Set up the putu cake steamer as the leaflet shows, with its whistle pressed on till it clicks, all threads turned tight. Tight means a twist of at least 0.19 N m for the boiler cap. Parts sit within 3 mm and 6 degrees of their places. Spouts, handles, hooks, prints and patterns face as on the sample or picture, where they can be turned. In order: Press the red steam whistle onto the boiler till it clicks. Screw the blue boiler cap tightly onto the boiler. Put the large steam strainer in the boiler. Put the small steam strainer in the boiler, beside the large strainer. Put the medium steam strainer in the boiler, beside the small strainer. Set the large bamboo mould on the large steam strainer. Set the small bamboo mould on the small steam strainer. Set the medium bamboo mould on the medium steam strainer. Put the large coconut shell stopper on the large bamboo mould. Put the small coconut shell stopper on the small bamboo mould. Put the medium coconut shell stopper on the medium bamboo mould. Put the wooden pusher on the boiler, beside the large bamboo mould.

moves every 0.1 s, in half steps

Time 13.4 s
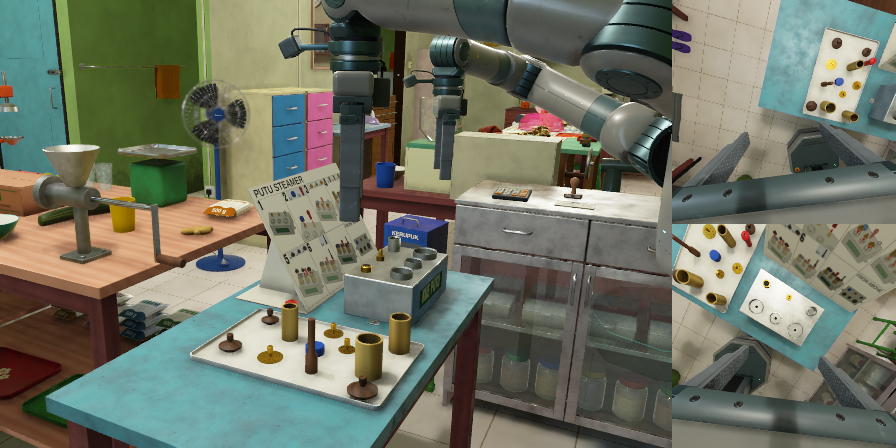C516 R561562586500600500507500600128e623509643 L506548444500600500507500600128e572493391

R502498499 L503498498
B502498496
B507495485
B513489470
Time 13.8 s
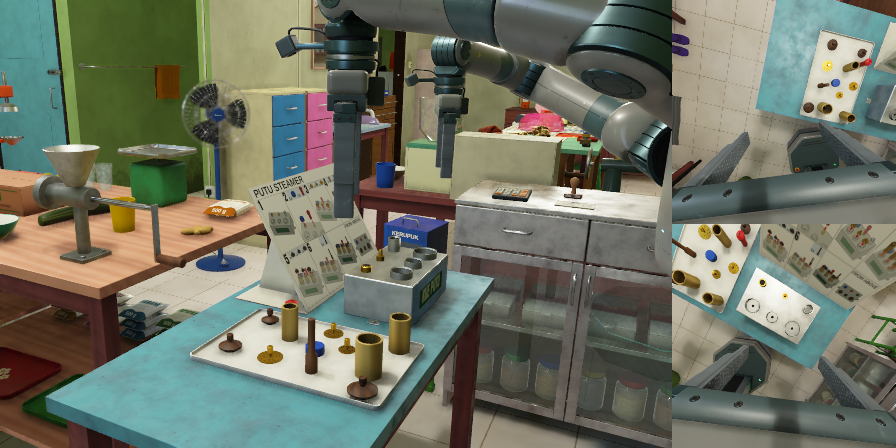C516 R563561591500600500510500599128e625509645 L503548450500600500510500600128e569493394

B518484456
B523479445
B527476436
B529473431
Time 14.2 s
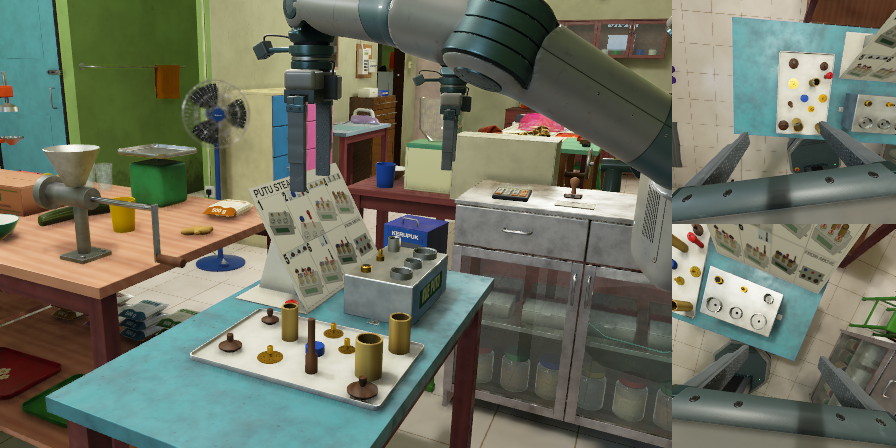C516 R573562622501600500528500596128e642509661 L489548494500600500527500596128e546494423

B528473430
B527474432
B525477437
B522480446
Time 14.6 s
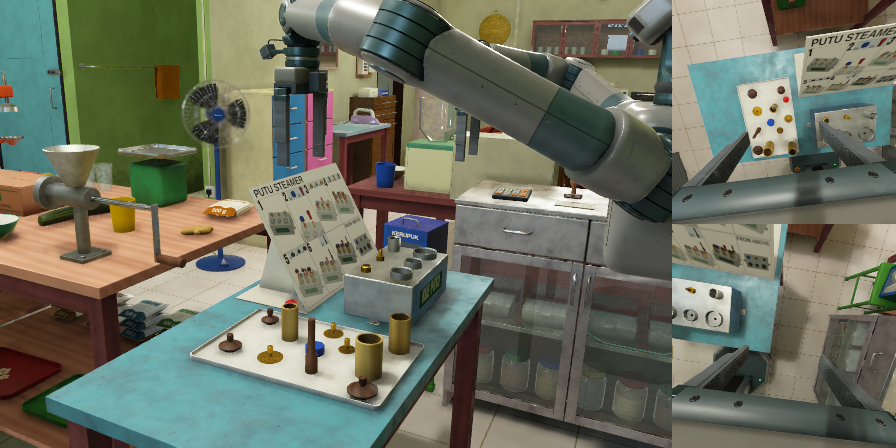C516 R591562653500600499546500589128e668509678 L484548545500600499546500589128e525493465

B518484457
B512489471
B506495486
L501498492
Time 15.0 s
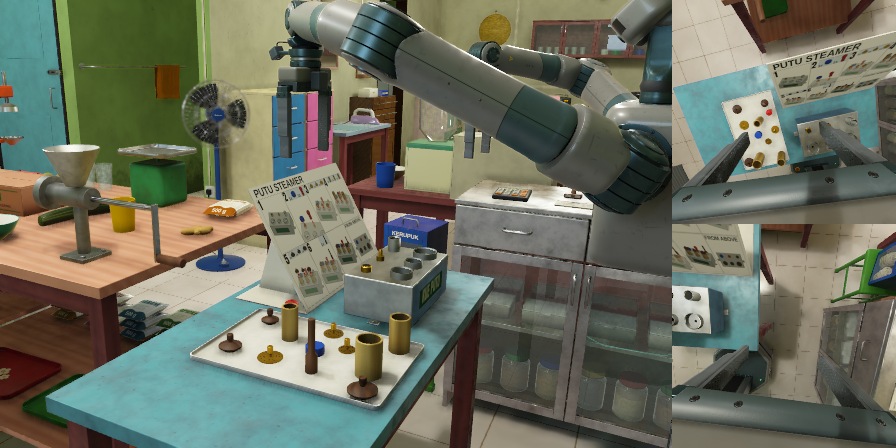C516 R599562664500600499553501585128e681509684 L484548564500600499553501585128e518493485

hold
hold
hold
hold
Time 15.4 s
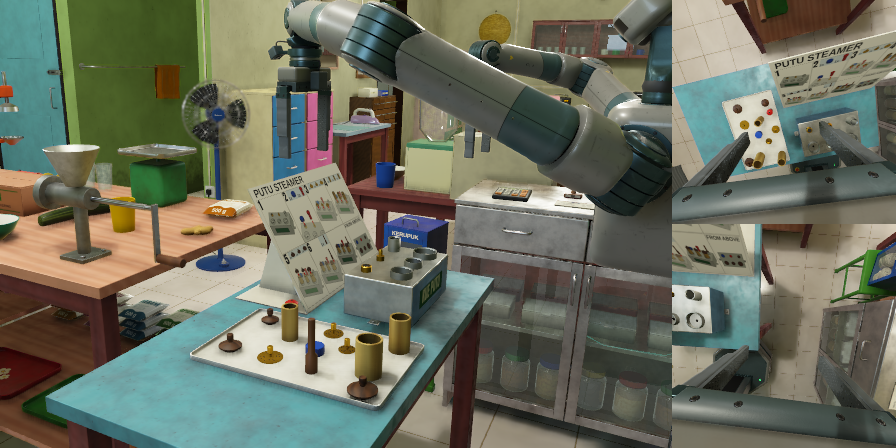C516 R599562663500600500553500585128e680509684 L484548563500600500552500585128e518493485

hold
hold
hold
L500524490500502500460
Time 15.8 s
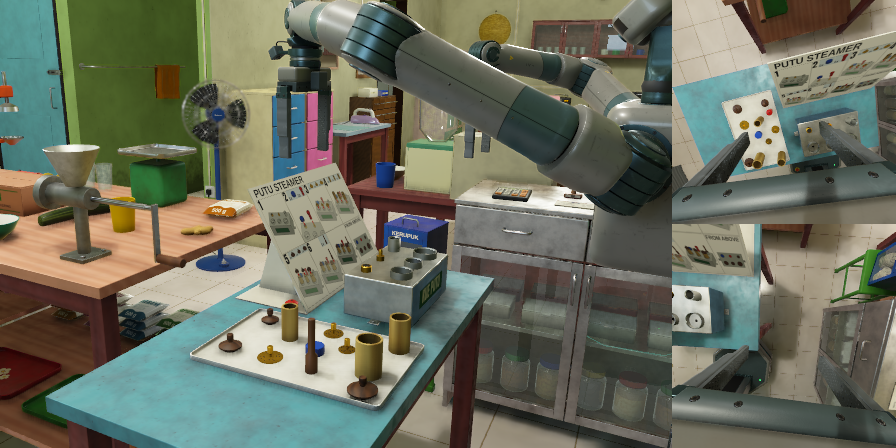C516 R599562663500600500553500585128e680509684 L484548563500600500552500585127e518493485

L496552485500504500460
L493592475500508500460
L489616466500510500460
L488634461500512500464e474566460
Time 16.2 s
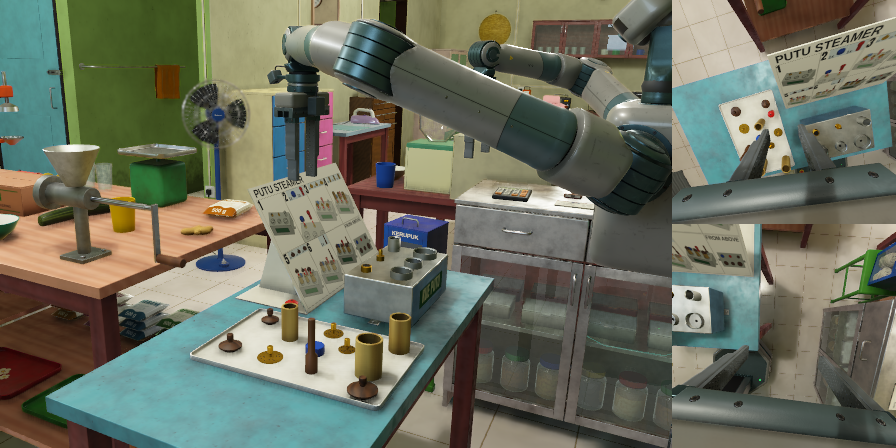C516 R599562663500600500553500585128e680509684 L483563559500600499556501583047e515500481

L489640460500512500500e476566463
L489642460502514499500e477568464
L490642462502514499500
L489642460500516500500
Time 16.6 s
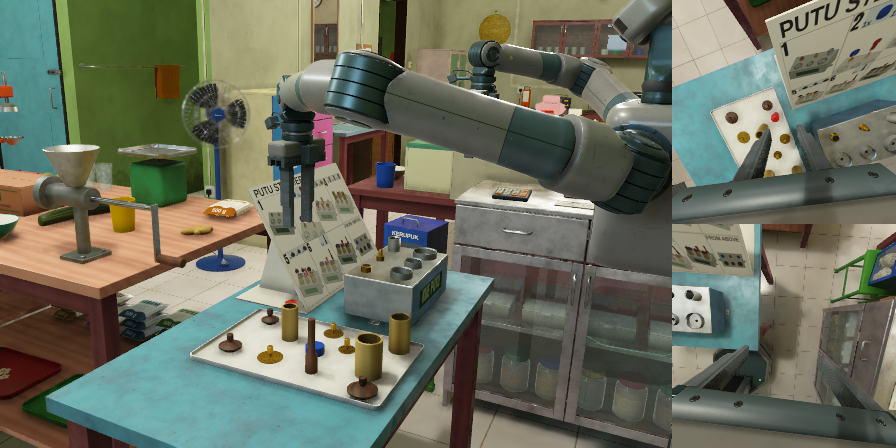C516 R599562663500600500553500585128e680509684 L481587553501600500562500578047e511510474

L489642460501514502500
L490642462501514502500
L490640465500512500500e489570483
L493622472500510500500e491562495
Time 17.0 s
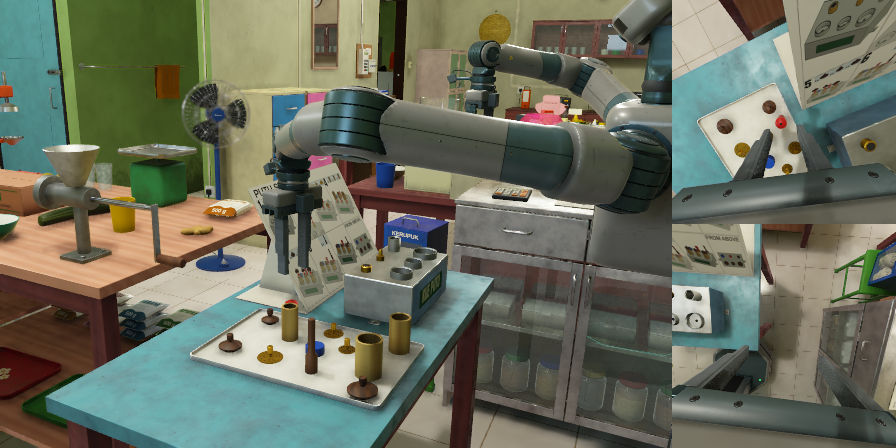C516 R599562663500600500553500585128e680509684 L479611547500600499568500573047e508523470

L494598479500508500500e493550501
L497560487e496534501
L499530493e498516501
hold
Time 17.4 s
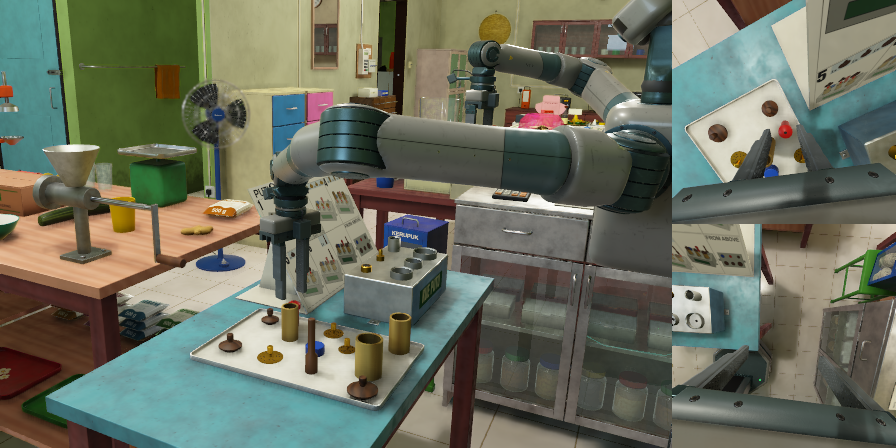C516 R599562663500600500553500585128e680509684 L478621545500600499570500571047e508529469

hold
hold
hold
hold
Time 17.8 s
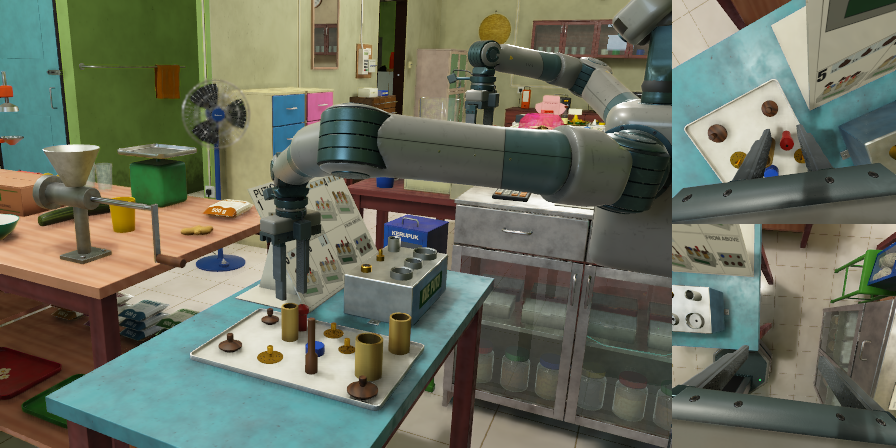C516 R599562663500600500553500585128e680509684 L478621545500600500570500571047e508529469

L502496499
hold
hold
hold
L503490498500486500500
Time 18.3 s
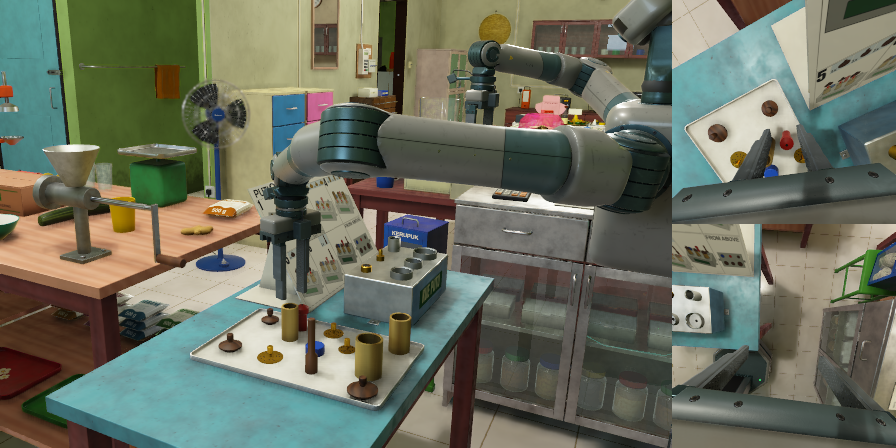C516 R599562663500600500553500585128e680509684 L478621545500600499570500571047e508529469

L505482496500470500500
L509474493501444502500
L513470487501420502500
L518470481500402500500e506474482
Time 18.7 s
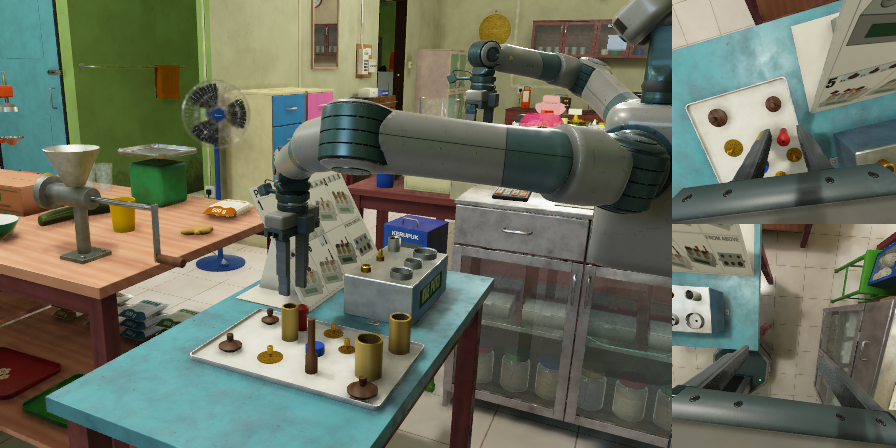C516 R599562663500600500553500585128e680509684 L479618544500600500549500587047e508527467

L522472476500392500500
L523486474500388500500
L524500476500388500500
L521518481500392500500
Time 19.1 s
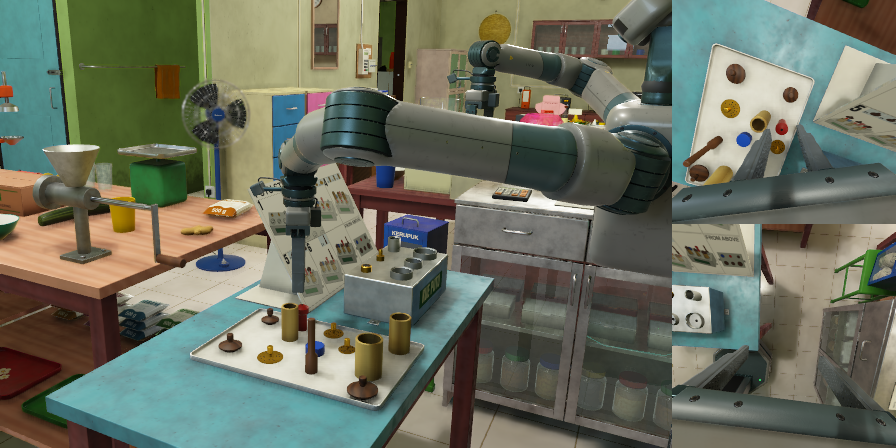C516 R599562663500600500553500585128e680509684 L483615541500600500489500599047e509523463

L513528487500402500500e500502497
L507530492500426500500
L504526495500452500500
L503516498502476499500
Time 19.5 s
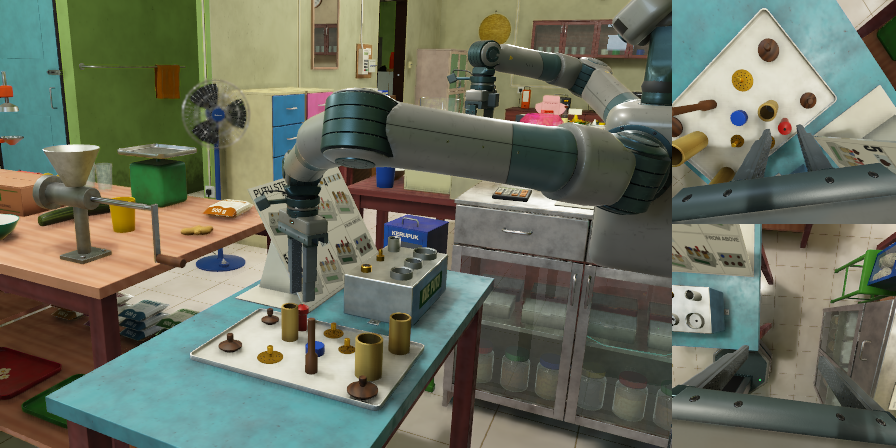C516 R599562663500600500553500585128e680509684 L484620539500600499446500584047e509524463

hold
L502502499500496500500
L502498499
L502498499
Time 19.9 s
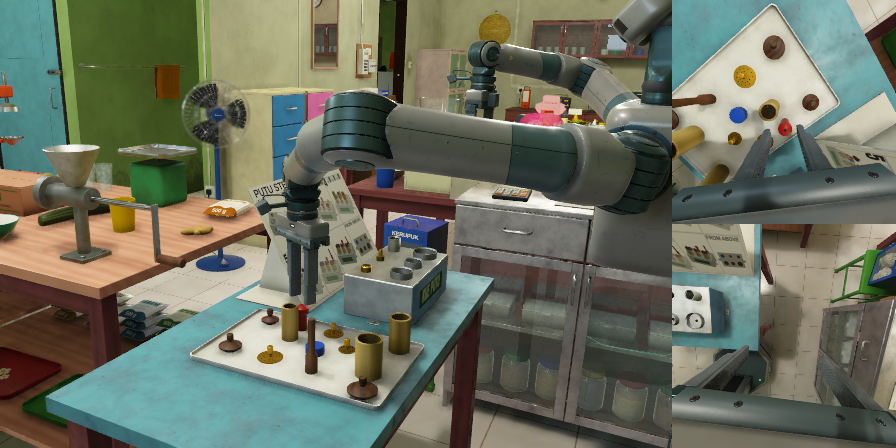C516 R599562663500600500553500585128e680509684 L484621539500600500442500581047e509524463

hold
L502510499
L501530502
L500548503
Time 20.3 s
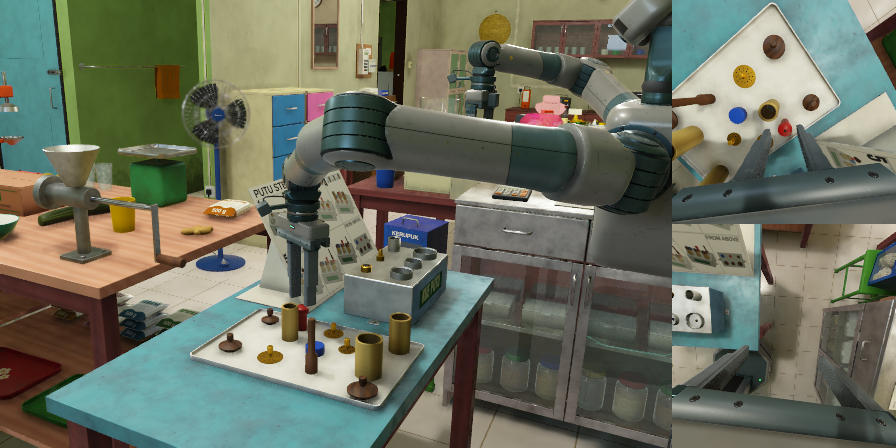C516 R599562663500600500553500585128e680509684 L484622539500600499442500581047e509525463

L498554501
L500546500
hold
hold
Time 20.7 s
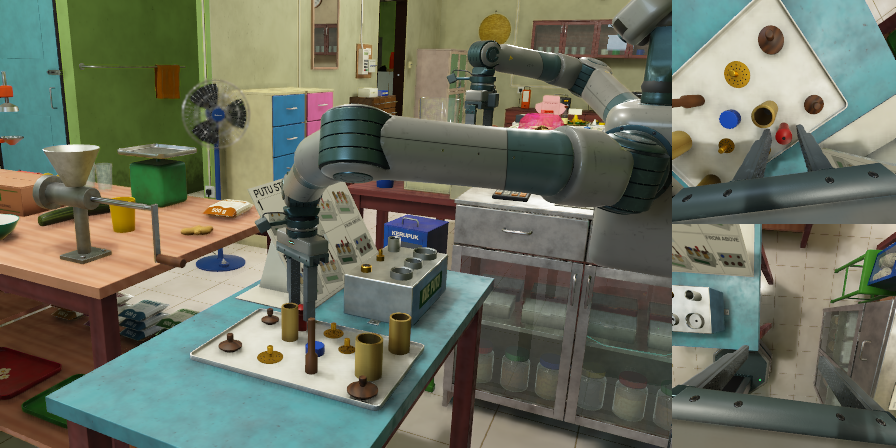C516 R599562663500600500553500585128e680509684 L484630540500600499442501581047e508529465

hold
hold
hold
L500500497500500500471
hold
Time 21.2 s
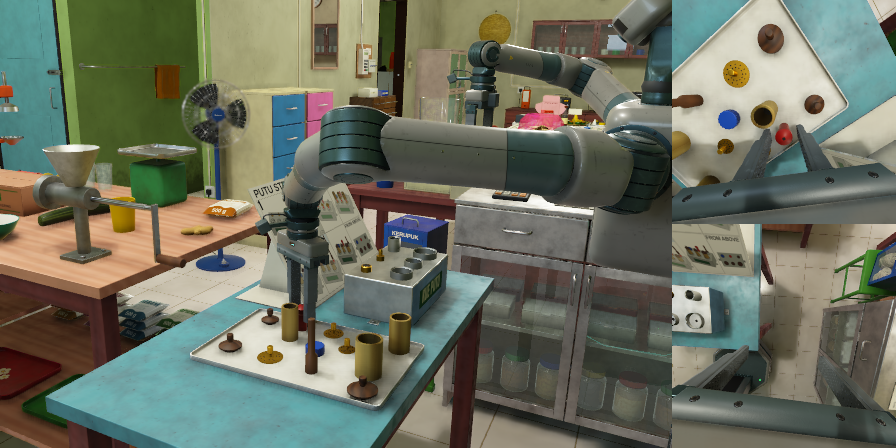C516 R599562663500600500553500585128e680509684 L484631540500600499442500581045e508530465

L502498499
L502498499
L503488500
L503472500500502500500
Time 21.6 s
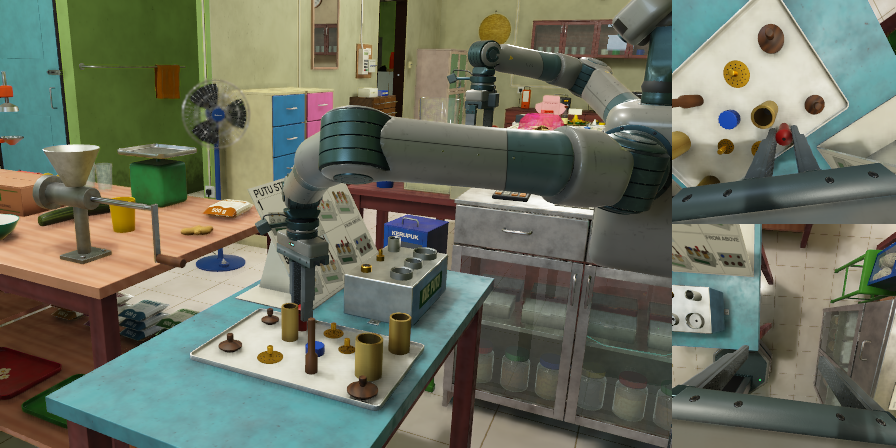C516 R599562663500600500553500585128e680509684 L484631540500600499442501581027e508530465

L508452514500508500500
L518436536500516500500
L529428563500526500500e500464548
L538428584500532500500e500462568
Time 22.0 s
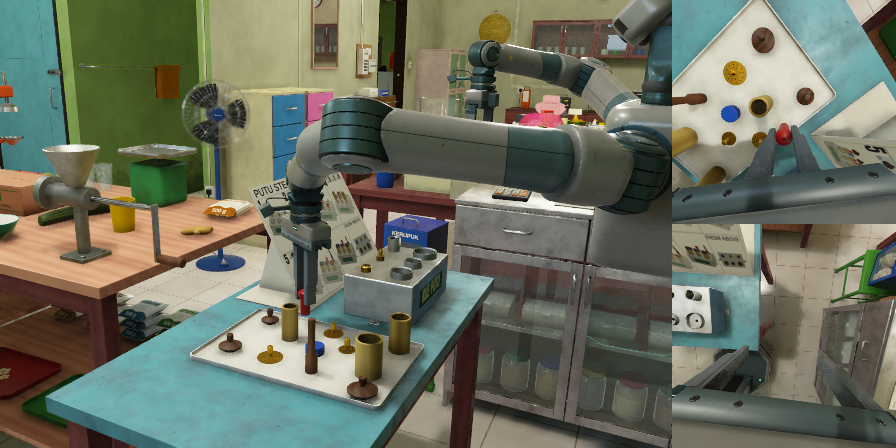C516 R599562663500600500553500585128e680509684 L485623543500600499447500585027e508525468

L547432596500538500500e502462580
L553436601500540500500
L560438600502544499500
L567438595502544499500
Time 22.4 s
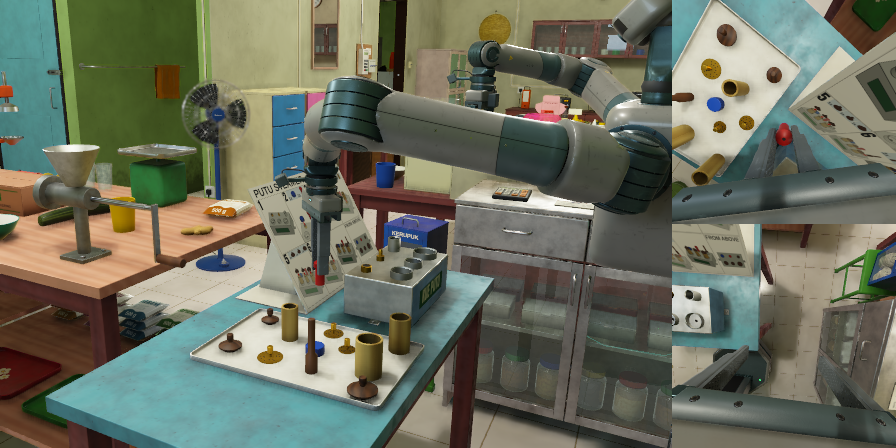C516 R599562663500600500553500585128e680509684 L493612559500600499466501594027e509519481

L575438589502544499500
L583438580500544500500e515466575
L592438573500544500500
L599440565500544500500
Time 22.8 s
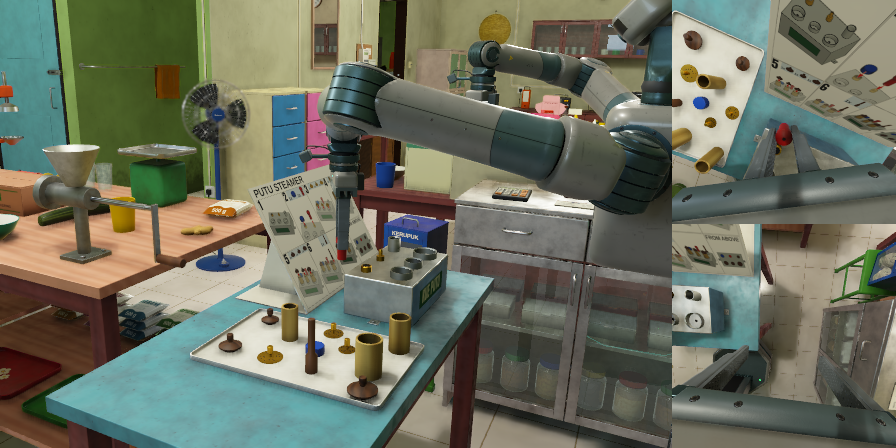C516 R599562663500600500553500585128e680509684 L507601575500600499494501600027e511514493

L604448558502540499500
L606460554502538499500
L593482547502530499500
L569510533500524500500e511500550
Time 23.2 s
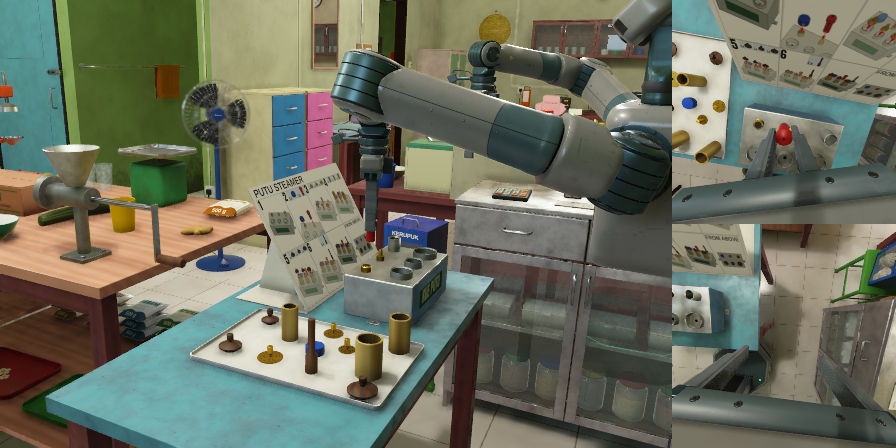C516 R599562663500600500553500585128e680509684 L523594585500600500516500599027e514510502

L540524519
hold
L507508499502502499500
hold
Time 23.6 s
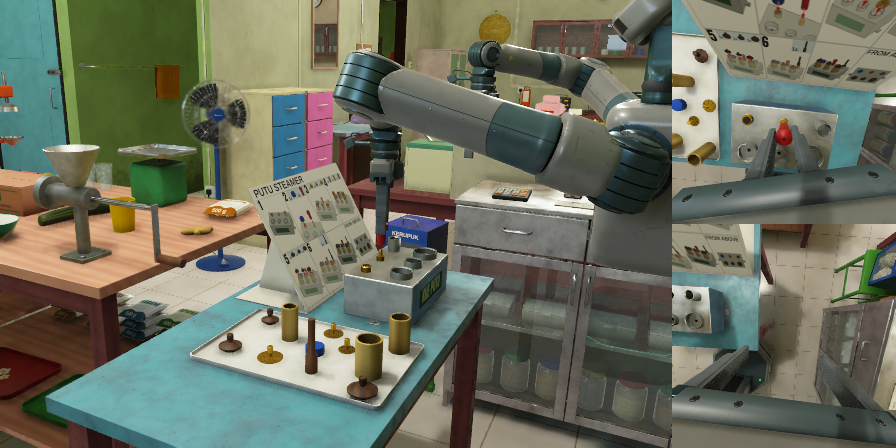C516 R599562663500600500553500585128e680509684 L528597588500600500521500598027e514510506

hold
hold
L499506498
L497514500
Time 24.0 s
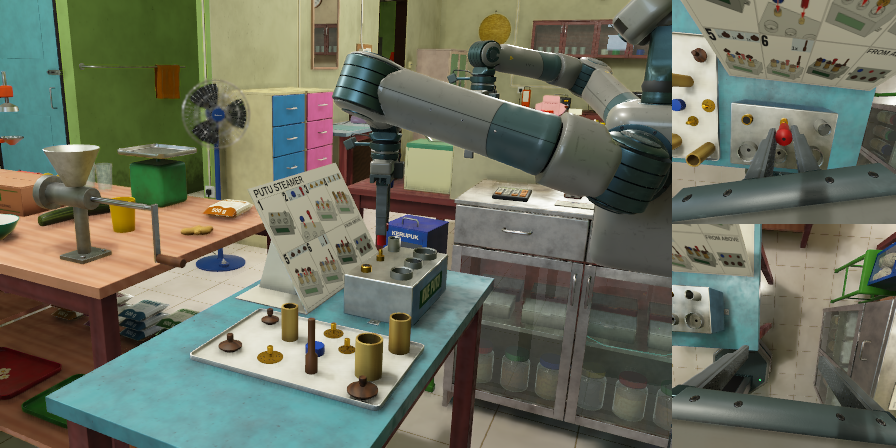C516 R599562663500600500553500585128e680509684 L528598588500600500522500598027e514510506

R500498497 L499522498
L500524500
L502526499
L502528499
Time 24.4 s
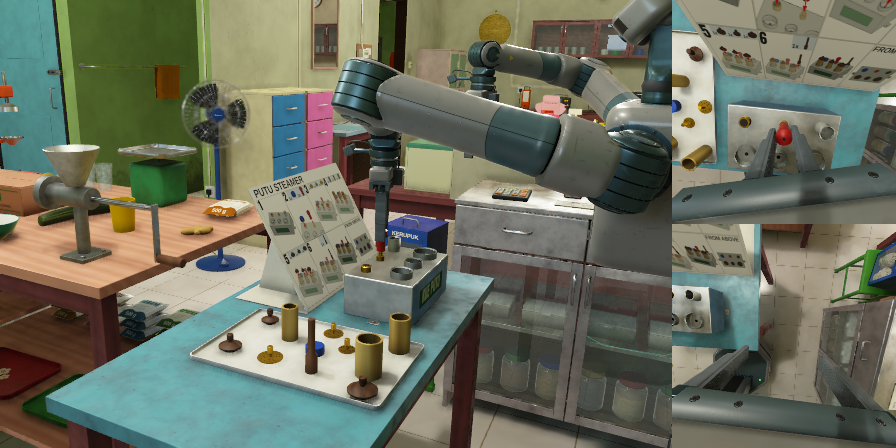C516 R599562663500600500553500585128e680509684 L528602588500600500522500598027e514513507

L500528497
L500530497
L500528497
L502528499
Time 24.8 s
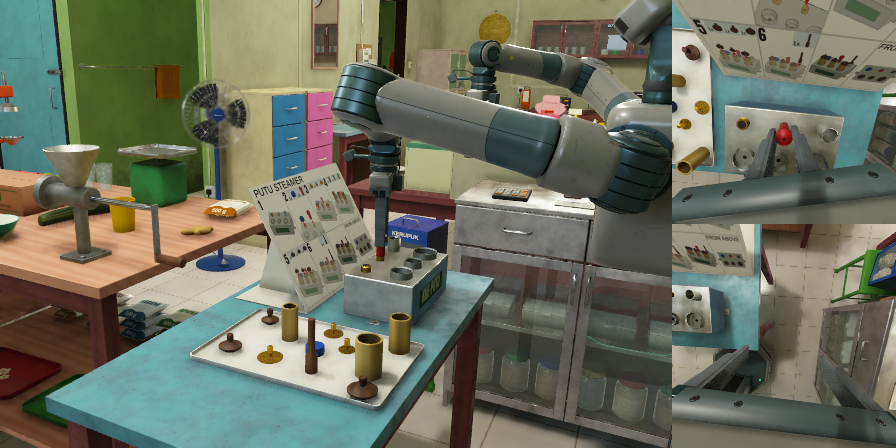C516 R599562663500600500553500585128e680509684 L528605588500600500521500598027e513515507

L502530499
hold
hold
hold
L500512497
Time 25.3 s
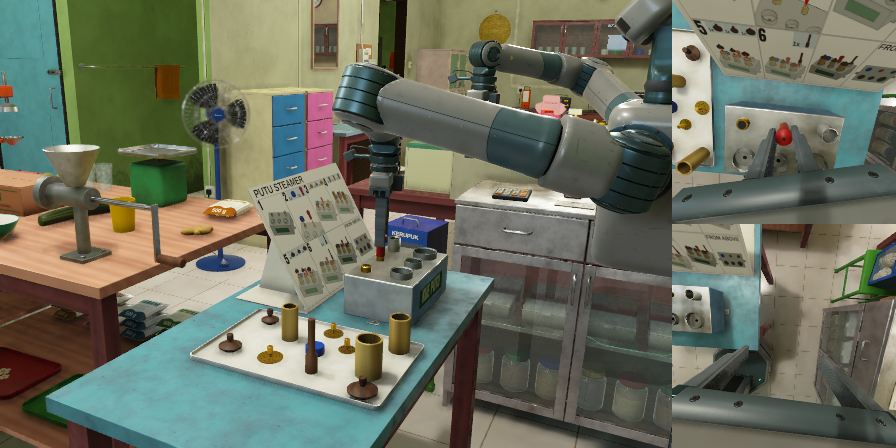C516 R599562663500600500553500585128e680509684 L528605588499600500521500598027e513515507

L502498499
L502494499
hold
hold
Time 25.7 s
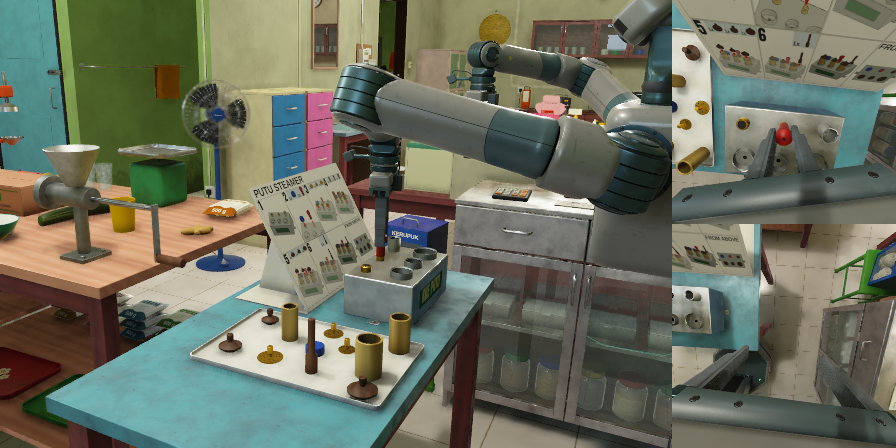C516 R599562663500600500553500585128e680509684 L528605588500600500522500598027e513515507

L502494499
hold
hold
L502494499500500500527
hold
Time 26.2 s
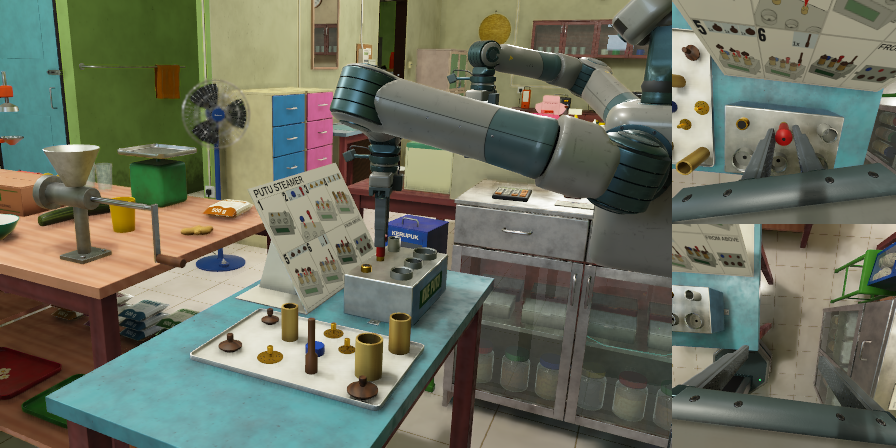C516 R599562663500600500553500585128e680509684 L528605588500600500522500598048e513515507

hold
hold
L500486497
L500462497e507478502
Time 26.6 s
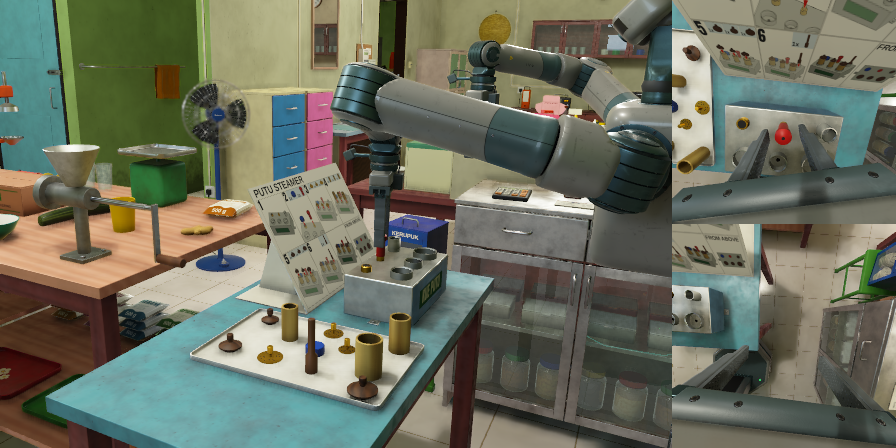C516 R599562663500600500553500585128e680509684 L528604588500600500522500598054e513515507

L494440482500490500500
L482426458500472500500
L468440426500450500500
L452468400500432500500
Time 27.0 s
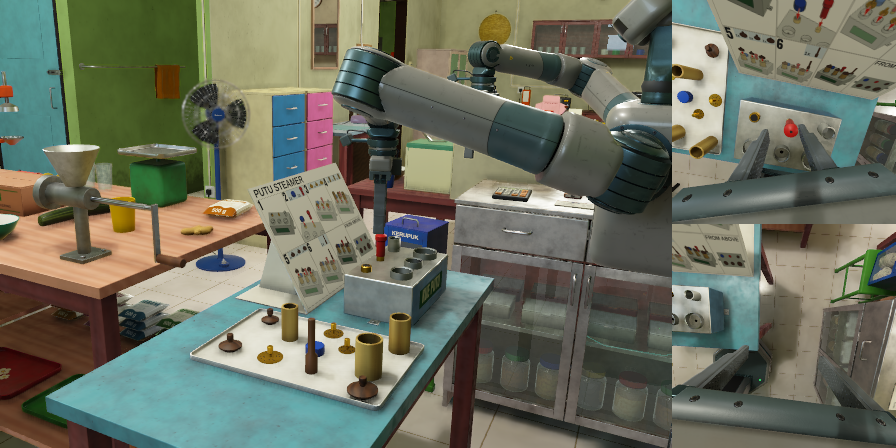C516 R599562663500600500553500585128e680509684 L526594583500600500509500600054e514508500

L445502383500420500500e488490390
L441524376500412500500e489502385
L441536376499406498500e491510388
L442542377499404498500e495516390
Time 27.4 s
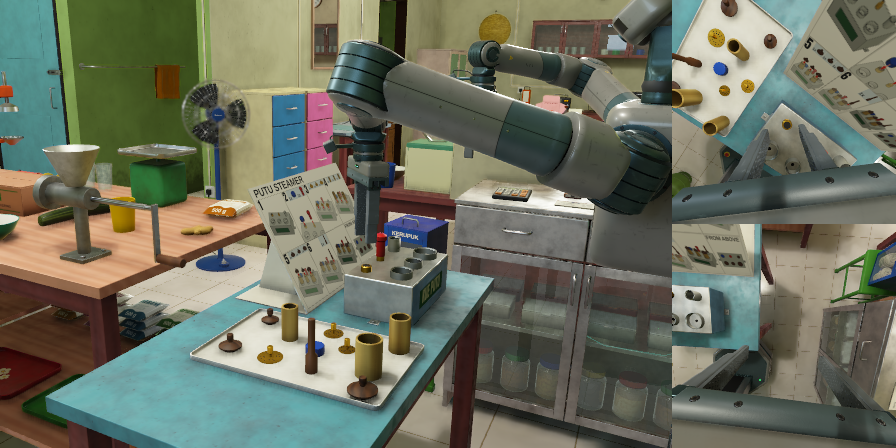C516 R599562663500600500553500585128e680509684 L517595566500600500468500595054e512507481

L442544377500400500500e499520392
L442546377500400500500e503524394
L442550377500398500500e506528397
L444552379498400501500e509528401
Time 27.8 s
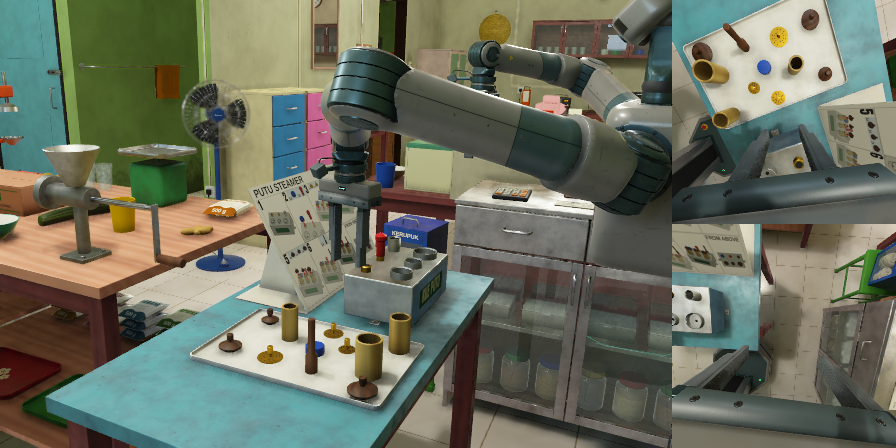C516 R599562663500600500553500585128e680509684 L506604544500600500418500557054e512511463

L446558382498402501500e509546401
L446564385498404501500e509566404
L449574390500408500500e511568413
L453584397500414500500e511574426
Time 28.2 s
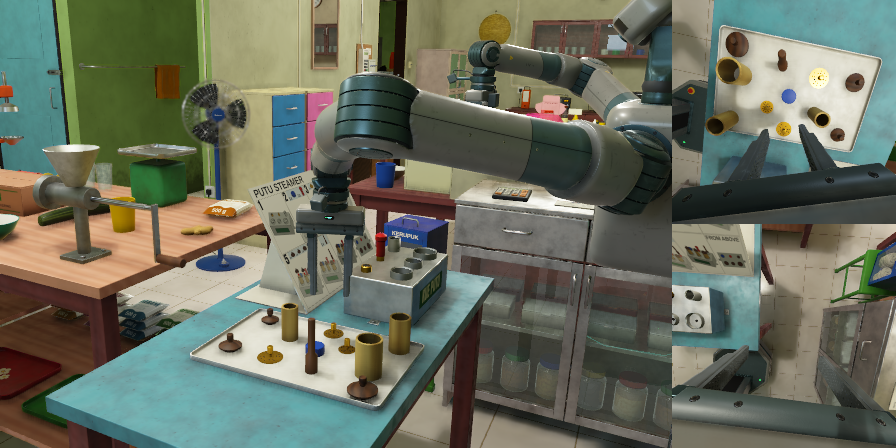C516 R599562663500600500553500585128e680509684 L497614525500600500400500505054e514519446

L463588417500426500500e508572445
L474584441498444501500e505564464
L486564465498464501500e501544484
L495538484e497526500
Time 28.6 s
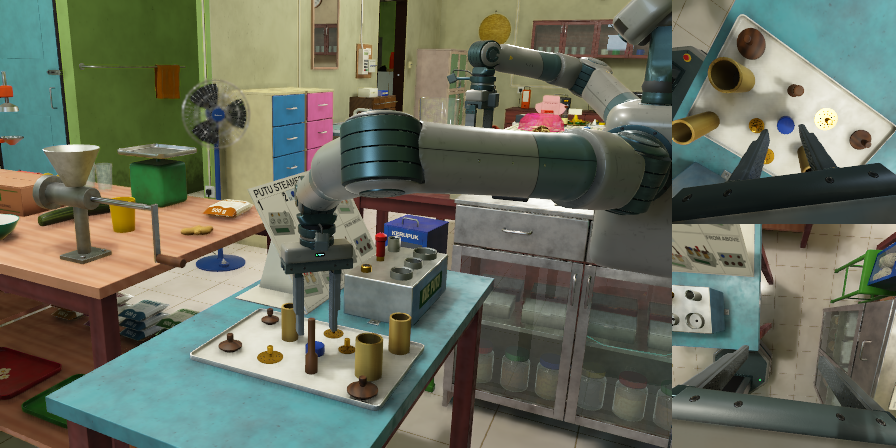C516 R599562663500600500553500585128e680509684 L492628514501600500405501470054e516530438

Le496510505
hold
L500500500501498502500
hold
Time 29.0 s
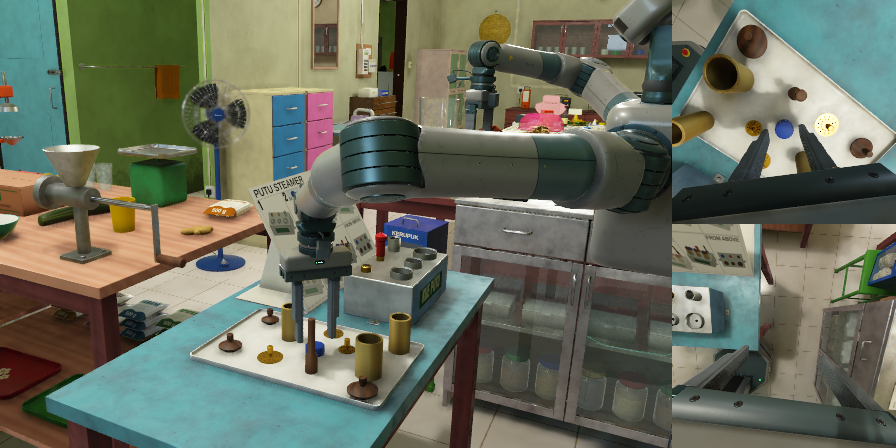C516 R599562663500600500553500585128e680509684 L492630513500600500406500467054e515531438

L502498499
L502498499500500500500
L502500499
L503508500
L503518500
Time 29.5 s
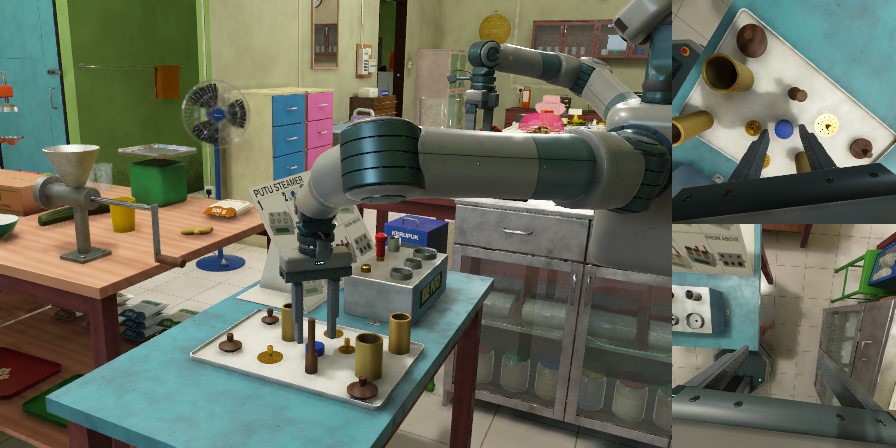C516 R599562663500600500553500585128e680509684 L492631513500600500406500466054e515531438

L503524500
L500526500
hold
L502508499
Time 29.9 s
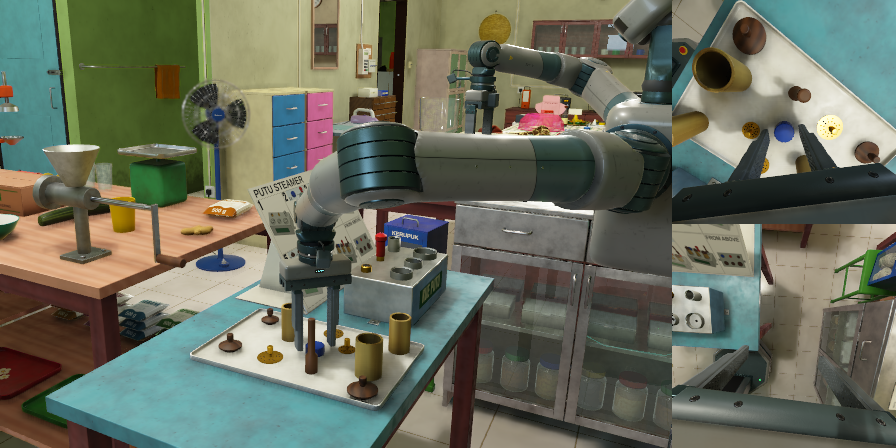C516 R599562663500600500553500585128e680509684 L492635514500600500406500466054e515533439

hold
hold
hold
hold
L502498499500500500471
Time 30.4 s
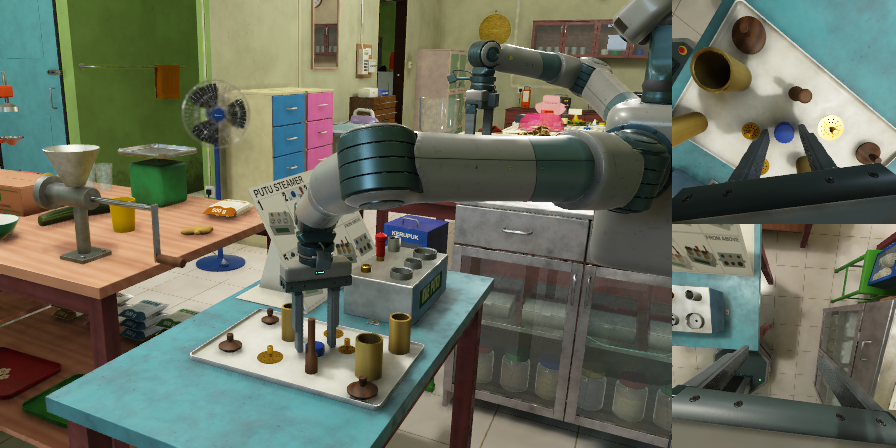C516 R599562663500600500553500585128e680509684 L492635514500600500406500466054e515533439

hold
hold
hold
L500490500500498500500
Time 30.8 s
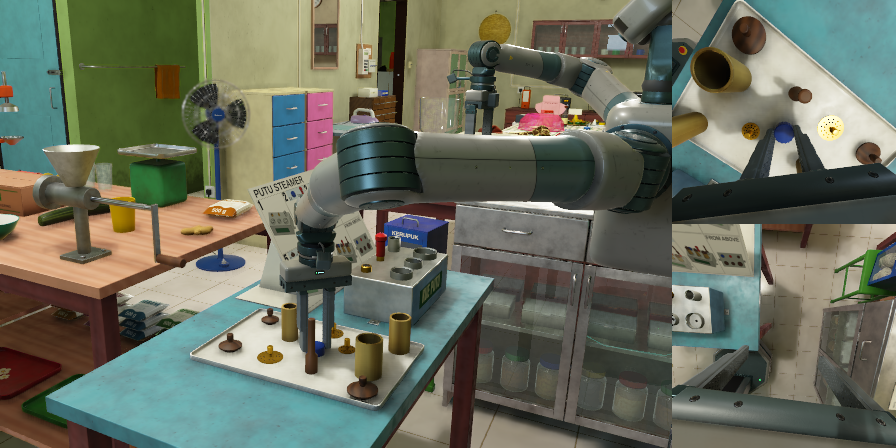C516 R599562663500600500553500585128e680509684 L492635513500600500406500466035e515533439

L501476502500496500500
L507458512500482500500
L518440529500460500500
L528432552500438500500e490464539
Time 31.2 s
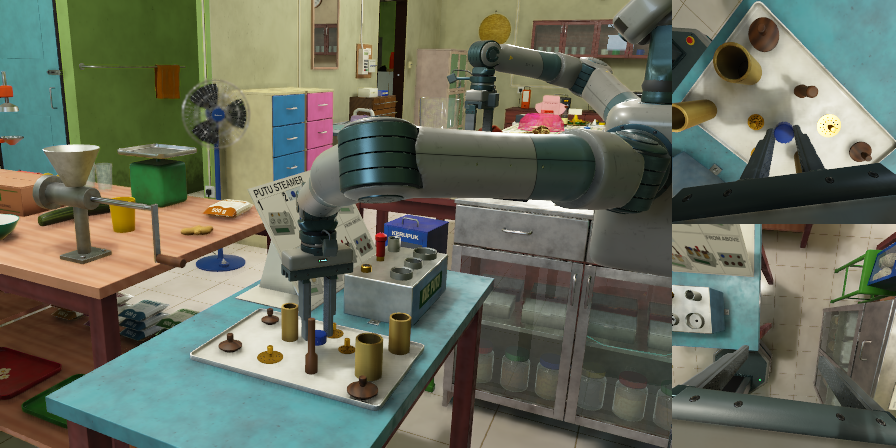C516 R599562663500600500553500585128e680509684 L493628516500600500411500454035e515531439

L538432572500420500500e484460558
L544438585500408500500e481460570
L549442591500398500500e482460580
L547444593500392500500e484458586
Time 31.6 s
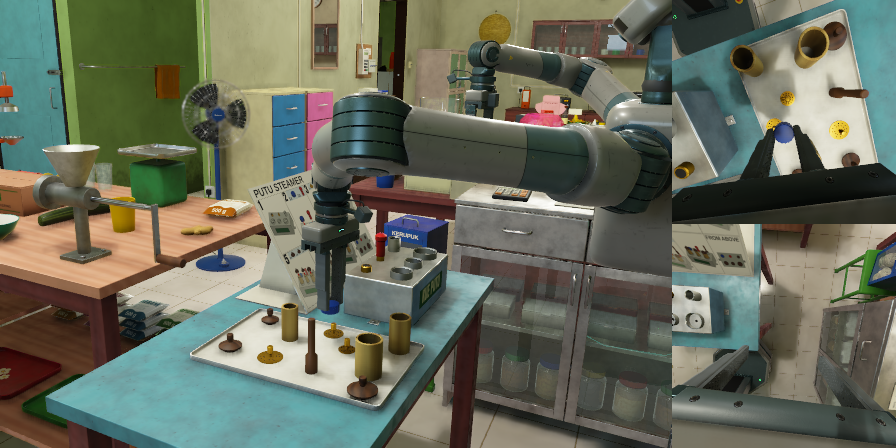C516 R599562663500600500553500585128e680509684 L500618530500600500446500416035e512524449

L550446593500388500500
L548444594500386500500
L551446595500386500500
L551448595500388500500
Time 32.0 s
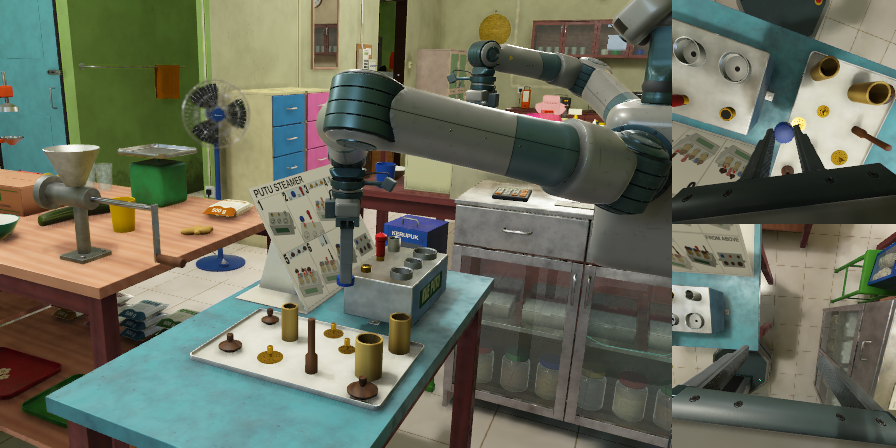C516 R599562663500600500553500585128e680509684 L508610546500600500508500400035e510517463

L551450595500392500500e502454600
L549458596500398500500e506456602
L549468596500406500500e508462605
L542488584501420502500
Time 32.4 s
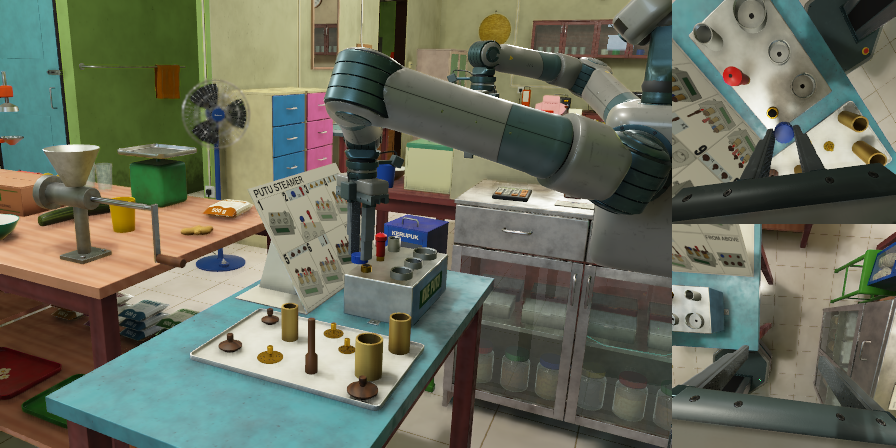C516 R599562663500600500553500585128e680509684 L516603562500600499560499420035e511510479

L534510563503442500500
L521520537503462500500
L511518514
hold
